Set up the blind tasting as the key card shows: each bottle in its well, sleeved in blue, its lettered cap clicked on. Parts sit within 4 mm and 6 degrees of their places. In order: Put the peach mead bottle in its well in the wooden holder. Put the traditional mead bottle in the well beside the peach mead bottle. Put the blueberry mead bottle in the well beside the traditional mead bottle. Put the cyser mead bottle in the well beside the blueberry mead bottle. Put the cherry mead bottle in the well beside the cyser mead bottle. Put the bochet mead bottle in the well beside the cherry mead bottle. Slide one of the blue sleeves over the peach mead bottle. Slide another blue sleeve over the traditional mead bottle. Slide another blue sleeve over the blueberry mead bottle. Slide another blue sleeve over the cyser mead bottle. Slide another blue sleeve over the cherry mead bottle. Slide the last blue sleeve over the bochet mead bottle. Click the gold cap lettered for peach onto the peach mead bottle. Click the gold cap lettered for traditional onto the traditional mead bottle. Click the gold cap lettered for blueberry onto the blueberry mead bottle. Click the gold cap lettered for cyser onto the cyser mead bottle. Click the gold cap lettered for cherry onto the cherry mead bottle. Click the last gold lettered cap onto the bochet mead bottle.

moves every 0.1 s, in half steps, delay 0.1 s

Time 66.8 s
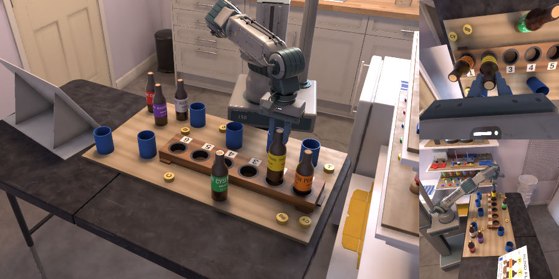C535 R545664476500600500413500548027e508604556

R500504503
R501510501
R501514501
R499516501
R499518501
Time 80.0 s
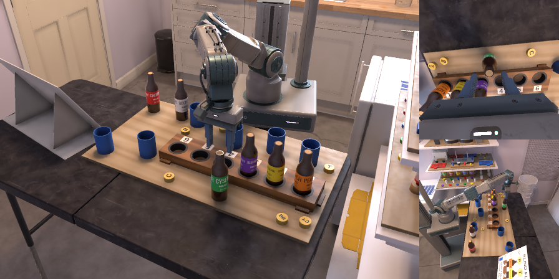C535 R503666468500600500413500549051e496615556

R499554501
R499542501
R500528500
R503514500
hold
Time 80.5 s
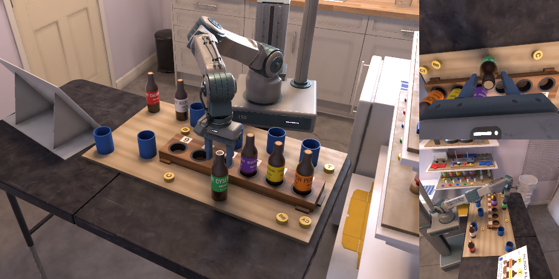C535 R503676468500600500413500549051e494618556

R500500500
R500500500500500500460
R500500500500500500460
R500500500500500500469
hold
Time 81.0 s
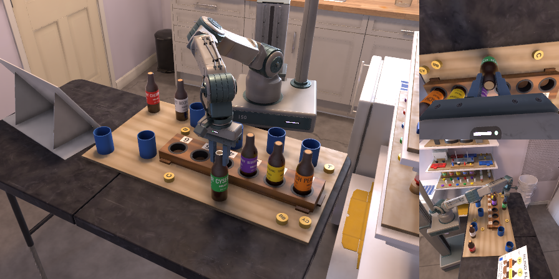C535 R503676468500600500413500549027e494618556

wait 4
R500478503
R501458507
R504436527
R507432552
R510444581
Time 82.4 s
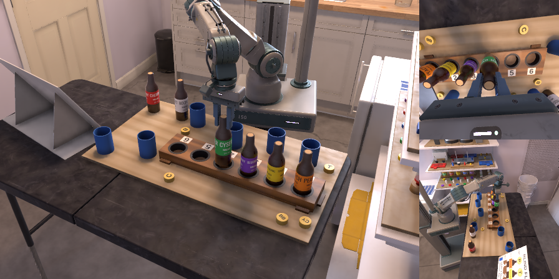C535 R507662495500600499413500549027e491600582

R503512517
R500504506
hold
hold
R500504500
R500510500
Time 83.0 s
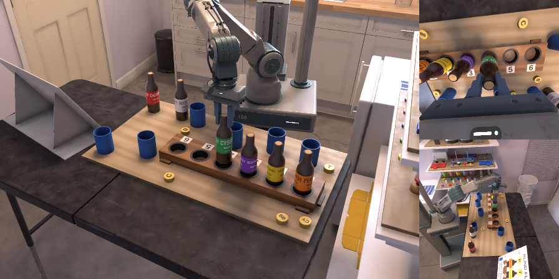C535 R507664497500600500413500549027e490600583

R500514500
R500516500
R500518500
R500520500
R500522500
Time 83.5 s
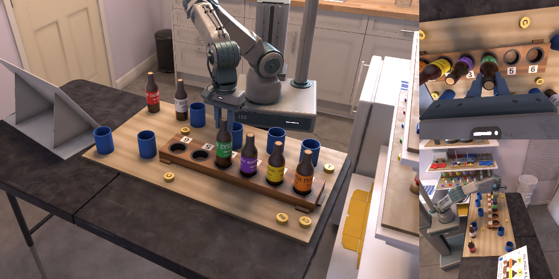C535 R507668497500600500413500549027e489601583

R501526501
R501524501
R500518500
hold
hold
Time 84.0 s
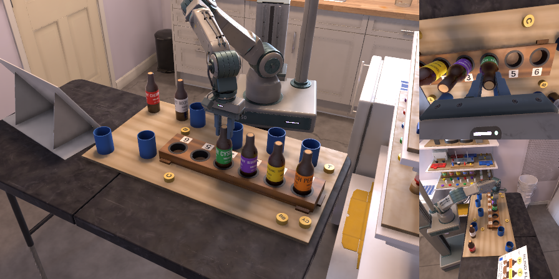C535 R507674497500600500413500548027e488602582

R499502501500500500525
R500500500
hold
R500494500
R499476501
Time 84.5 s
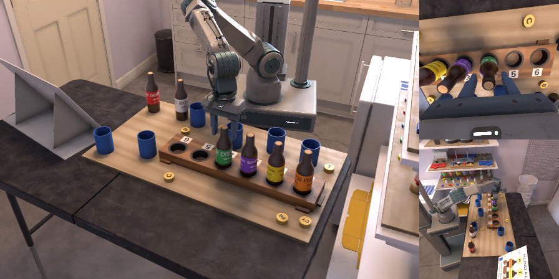C535 R507674497500600500413500548052e488602582

R496454504
R487434518e506482525
R474428537
R455446562
R442472583
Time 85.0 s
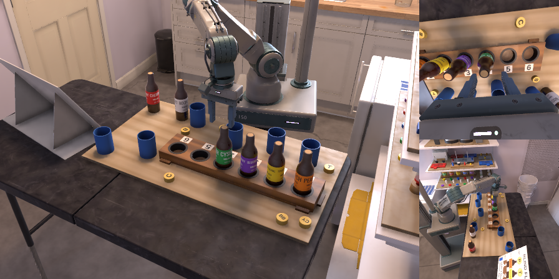C535 R503660502500600499413500548052e489597591

R435492596
R432500599e484496600
R433504597
R432506596
R433506597
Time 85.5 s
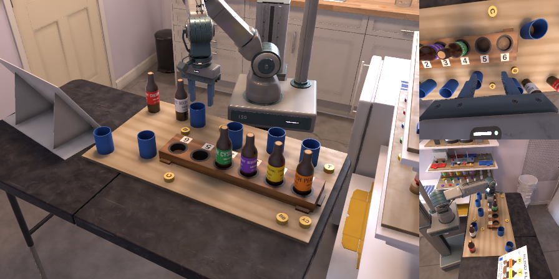C535 R487659526500600499412500548052e486596617

R433506597e496514592
R432504599e497520591
R431504597
R433504597
R433504595
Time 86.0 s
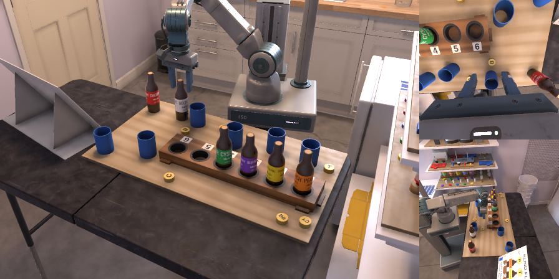C535 R469660551500600499413500548052e487600640

R432506596e507526575
R431506597e507530572
R431504597e510530566
R435504596
R438504590
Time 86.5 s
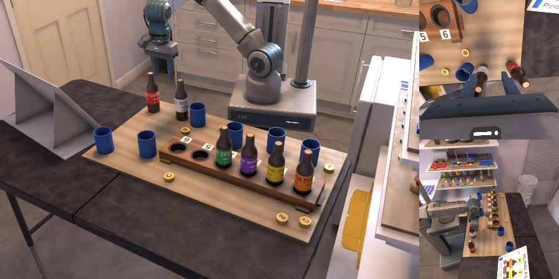C535 R452661576500600499413500549052e489607658

R443504582
R455504562
R470502544
R484500521
hold
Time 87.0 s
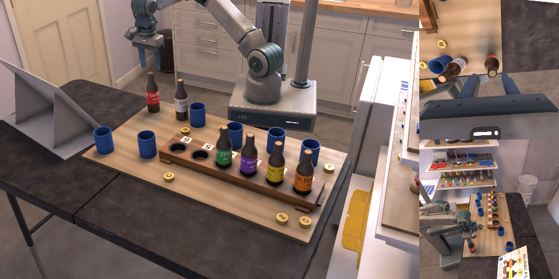C535 R440662593500600500413500549052e491610665

R500500500
hold
R500504500
R499522499e492516506
R499544499
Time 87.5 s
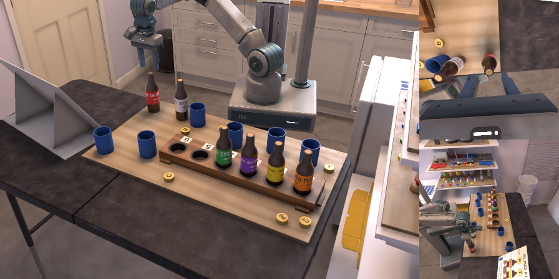C535 R440664593500600500413500549052e491611665

R500554500
R500552500
R501542499
R500530500
R500514500
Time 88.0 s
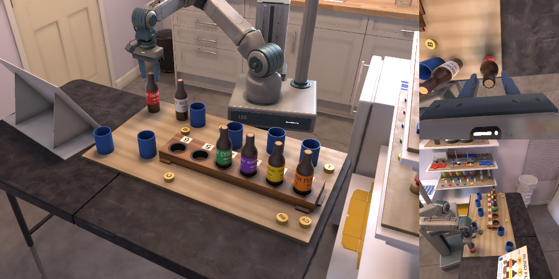C535 R440676593500600500413500549052e488616666

hold
R500500500
R500500500500500500460
R500500500500500500460
R500500500500500500460
R500500500500500500490
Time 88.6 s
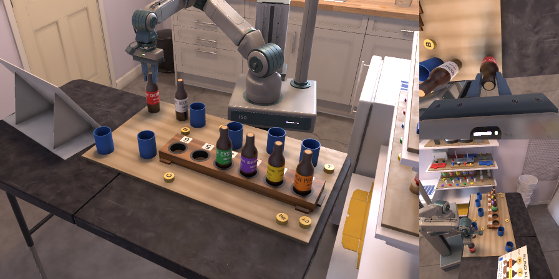C535 R440676593500600500413500549027e488616666

R500500500500500500490
R500500500500500500490
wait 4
R501480499
R504458490
R517442469e501476479
R531440446
R543454424
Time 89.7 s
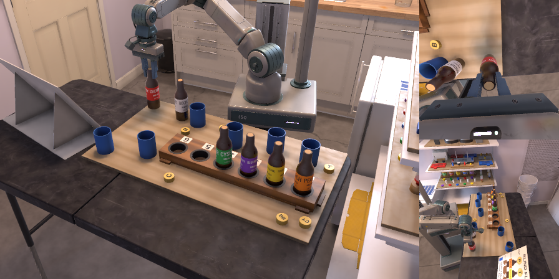C535 R442668589500600500413500549028e489611663

R551470412
R555484405e485476442
R554490407e482482439
R554492404
R554494404
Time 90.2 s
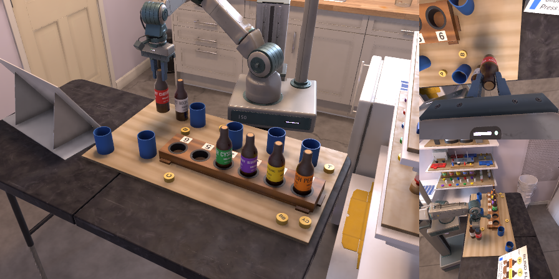C535 R455662566500600500413500549028e485605647

R555492405
R554494407
R555492405e486488421
R554494404
R552494405
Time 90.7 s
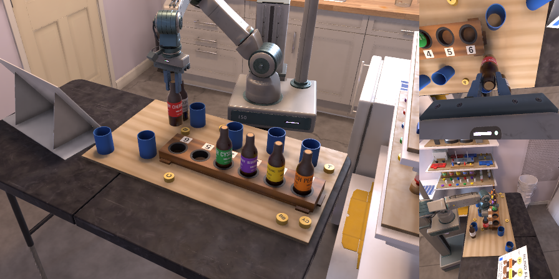C535 R469661542500600500413500548028e482601627

R554494407
R555492405
R554494407
R550500414e503510415
R544504425
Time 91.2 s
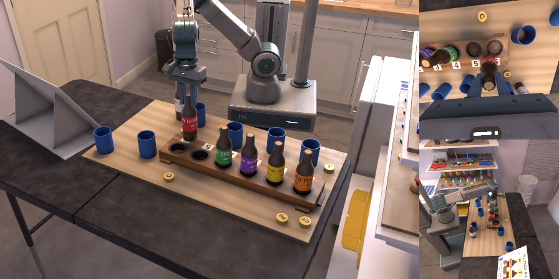C535 R482660518500600500413500548028e483600604

R531510446
R520514466
R509512486
hold
hold
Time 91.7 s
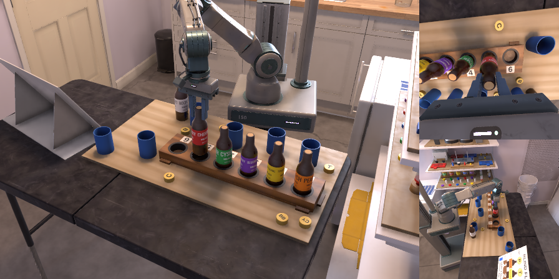C535 R488664507500600500413500548028e483602595

hold
hold
R500504500
R499510499
R499514499
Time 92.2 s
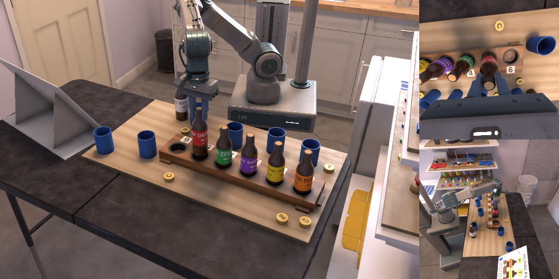C535 R488665507500600500412500548028e483602595

R500514500
R501518501
R500520500
R500526500
R500528500
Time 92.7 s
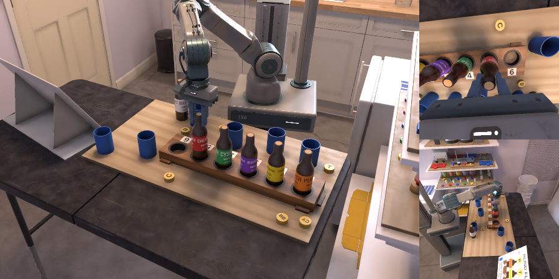C535 R488670507500600500413500548028e481604595

R501524501
R500516500
R500508500
hold
hold
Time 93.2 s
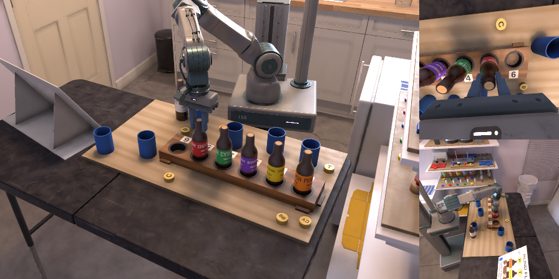C535 R488674507500600500412500548028e480605594

R501502501500500500524
hold
R500500500
R499494499
R500476500
R499458504
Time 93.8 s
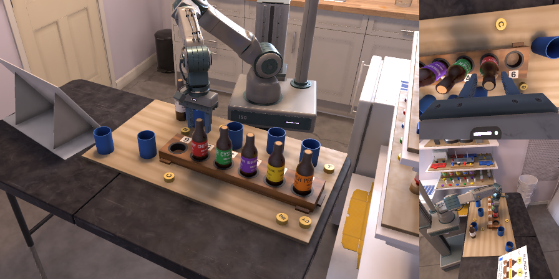C535 R488674507500600500412500548052e481605595

R496438518
R490432535
R482446564e508476565
R477468588e503482588
R472490602e501486600
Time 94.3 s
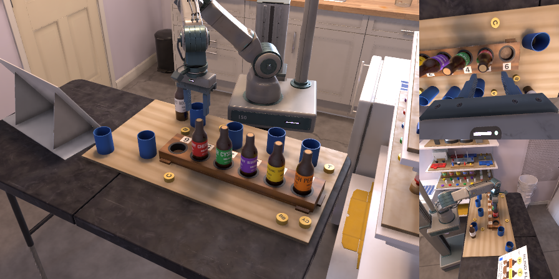C535 R486660516500600499412500548052e484599607

R472500607e505492605
R473506606e508498605
R472506607e511504602
R472506607e514508602
R472508607e518514600
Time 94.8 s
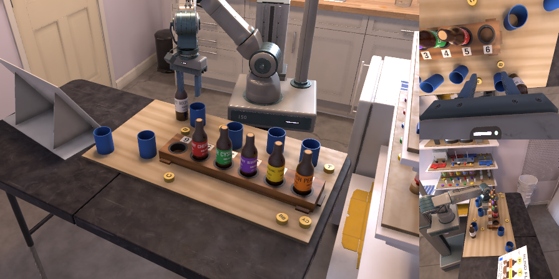C535 R478660543499600499412500548052e486598634

R473508606e521518598
R472506605e524522595
R473506598e524524586
R477506588e523524574
R484504566
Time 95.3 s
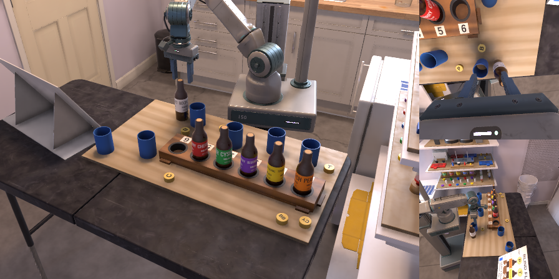C535 R471662570500600499413500548052e492604658

R489502545
R494502523
hold
hold
hold
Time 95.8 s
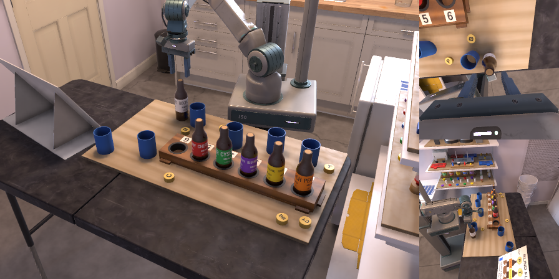C535 R469662578500600500412500548052e494606663

R497514500
R497530500
R499544499
R500546500e486518503
R500542500
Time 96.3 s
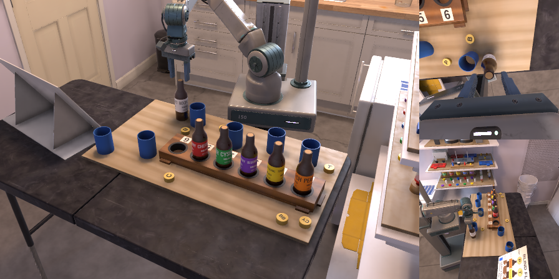C535 R469669578500600500413500548052e492608663

R499534501
R500526500
R500518500
R500508500
hold
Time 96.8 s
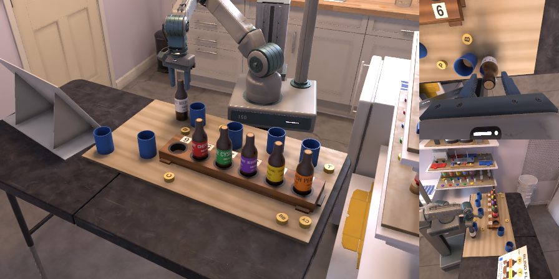C535 R468676578500600500413500548052e491610663

hold
R500500500500500500460
R500500500500500500460
R500500500500500500460
R500500500500500500490
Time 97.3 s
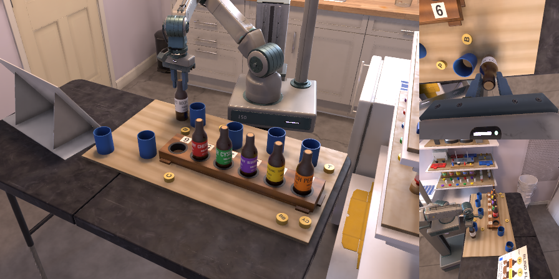C535 R469676578500600500413500548027e491610663

R500500500500500500490
R500500500500500500490
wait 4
R499480499
R497458494
R489438477e499484479
R480434458
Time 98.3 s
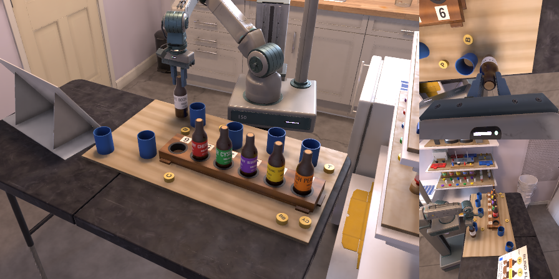C535 R468669577500600500413500549027e492607661

R468452431
R466474409e459486414
R476488397e455494404
R492490393e463494401
R507490391e472494401
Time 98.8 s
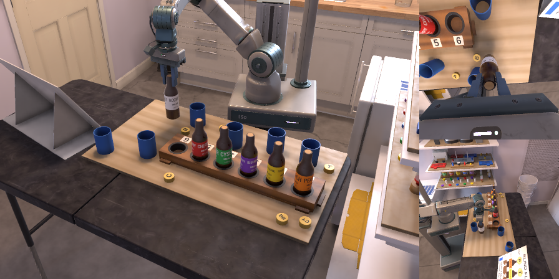C535 R462662554500600500413500548027e483604640

R517490390
R521494391
R524494394
R526496401
R523502412e490512417
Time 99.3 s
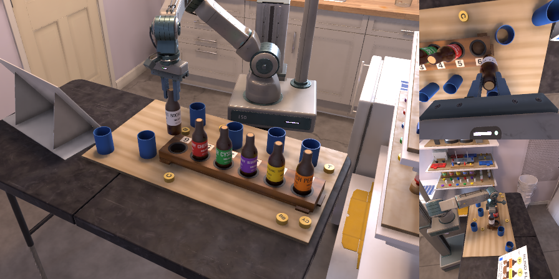C535 R467661527500600500413500548027e479604614

R517510438
R510516462
R504510484
hold
R500498500
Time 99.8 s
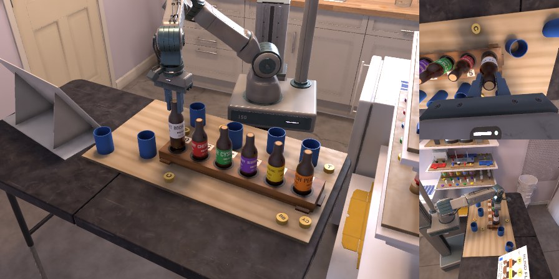C535 R469664517500600500413500549027e477606606

hold
hold
R501504501
R501510501
R501514501
R500514500
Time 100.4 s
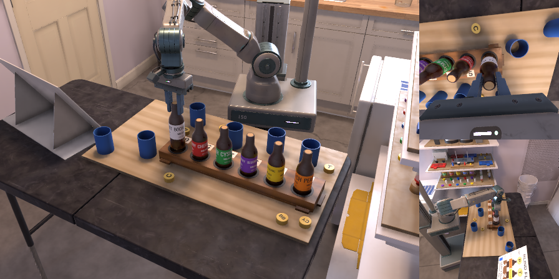C535 R469666518500600500413500548027e477607606

R500516500
R500520500
R500526500
R501528501
R500524500
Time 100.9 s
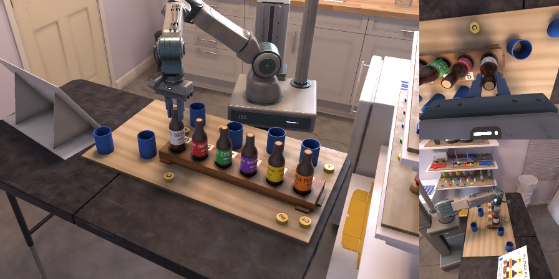C535 R469672517500600500412500548027e475609606

R500516500
R500508500
R501502501
hold
hold
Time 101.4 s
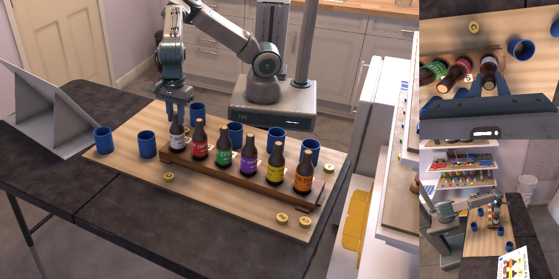C535 R469674517499600500413500548027e475609606

R500502500500500500525
hold
R500498500
R500492500
R501476501
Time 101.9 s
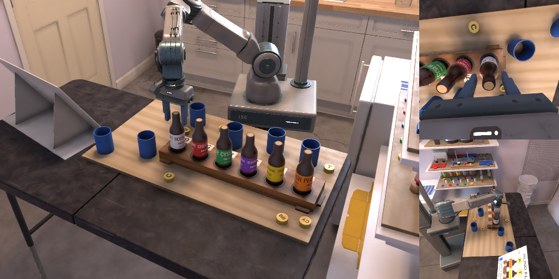C535 R469674517499600499413500548052e475609606

R503458506
R507442524
R514436545501500499528e520472542
R520444574e524470569
R527460592e528470588
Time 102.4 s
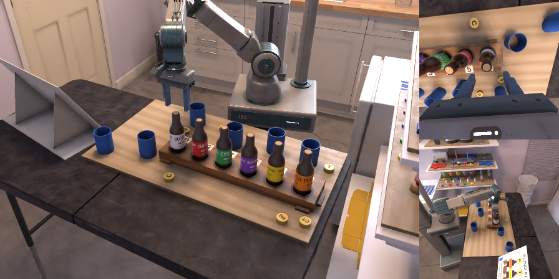C535 R472661526500600500412500548080e479603614

R531474602e532474600
R532484606e532482603
R532492606e534492605
R531496605e534498605
R530498598e534506596
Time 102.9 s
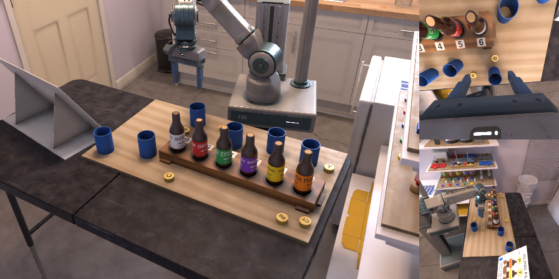C535 R480656552499600500412500548080e488599640

R527498586e530512586
R520500568e523514565
R515498547
R507500524
R503500508
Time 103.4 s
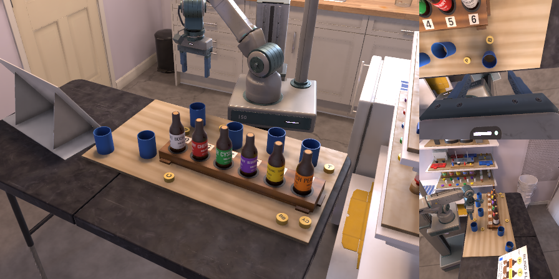C535 R484656568499600500412500548080e494601655

hold
hold
Re516486499
Re545460494
Re569440487
Re578436482
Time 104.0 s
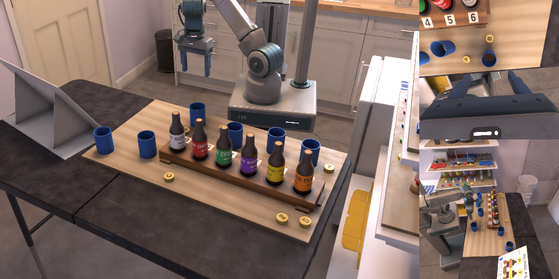C535 R484656568500600500412500548080e502594654

Re581440476
Re581444470
Re578450465
Re575454462
R497500500e572460459
